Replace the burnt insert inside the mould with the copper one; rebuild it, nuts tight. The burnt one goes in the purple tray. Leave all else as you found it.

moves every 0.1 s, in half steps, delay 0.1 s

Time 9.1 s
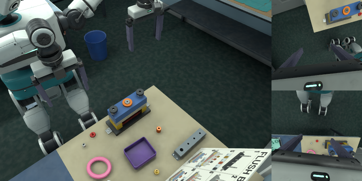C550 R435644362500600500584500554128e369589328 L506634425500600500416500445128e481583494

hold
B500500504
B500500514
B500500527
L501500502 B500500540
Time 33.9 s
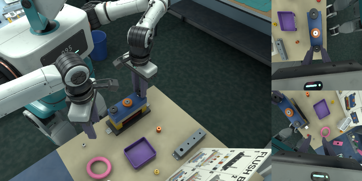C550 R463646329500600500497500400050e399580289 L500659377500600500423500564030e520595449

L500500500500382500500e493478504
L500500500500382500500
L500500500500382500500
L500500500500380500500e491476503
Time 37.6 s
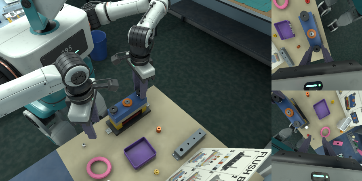C550 R463646329500600500497500400050e399580289 L500659377500600500462500592040e521598449

L500500500499618498500
L500502500498618499500e502514499
L502500501500610500481
L502498501500572500500
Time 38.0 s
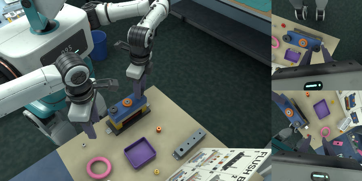C550 R463646329500600500497500400050e399580289 L500659377500600500548500588040e522601449

L500500500500530500500
hold
hold
hold
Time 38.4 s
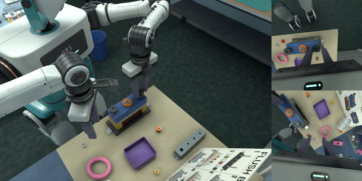C550 R463646329500600500497500400050e399580289 L500659377500600500574500567031e522603448

hold
hold
hold
L500500500500450500500
L500500500500400500500e497484503
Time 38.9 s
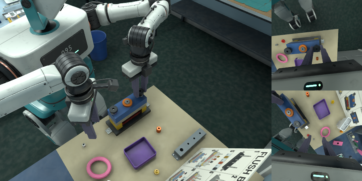C550 R463646329500600500497500400050e399580289 L500659377500600500571501571031e522603448

L500500500500382500500
L500500500500382500500
L500500500500382500500e495480503
L500500500500382500500
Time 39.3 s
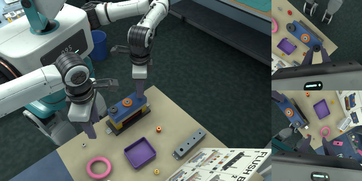C550 R463646329500600500497500400050e399580289 L500659377500600500491500600031e521600449

L500500500500380500500
L500500500500380500500e495480503
L500500500500382500500
L500500500500382500500e493478502
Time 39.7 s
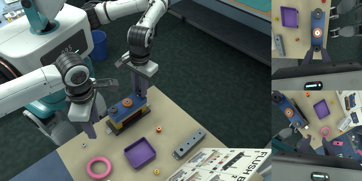C550 R463646329500600500497500400050e399580289 L500659377501600500411501545031e520594449

L500500500499380502500
L500500500500380500500e493478504
L500500500500382500500
L502500501499382502500e491478503
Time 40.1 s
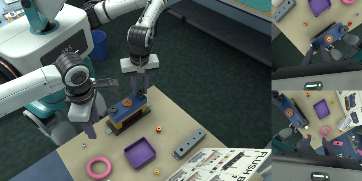C550 R463646329500600500497500400050e399580289 L500659377500600500405500469031e519591450

L502500501500380500500
L502500501500380500500
L502500501500382500500e489474503
L502500501500382500500
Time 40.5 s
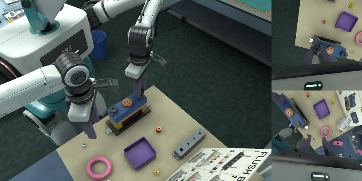C550 R463646329500600500497500400050e399580289 L500659377500600500465500406031e517586450

L502500501500380500500
L502500501500380500500e485472502
L502500501500382500500
L502500501500390500510
